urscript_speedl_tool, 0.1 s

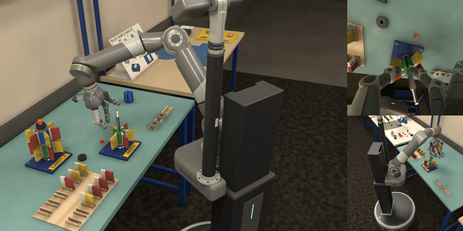R -314 819 1325, 22 97 8, 15 -12 98, 20, tips 0 -23 175, 30 123 158, 0 21 178, -30 123 159. Base. Camera 986, 0 51 86, 100 1 0

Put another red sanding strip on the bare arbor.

speedl(in_tool([0.036, -0.131, -0.003, -0.25, 0.13, -1.20]), a=5)
rq_move(222)
set_thumb([0.000, 0.000, 0.000])
set_index([0.000, 0.000, 0.000])
set_middle([0.000, 0.000, 0.000])
set_ring([0.000, 0.000, 0.000])
set_base([0.000, 0.000, 0.00])
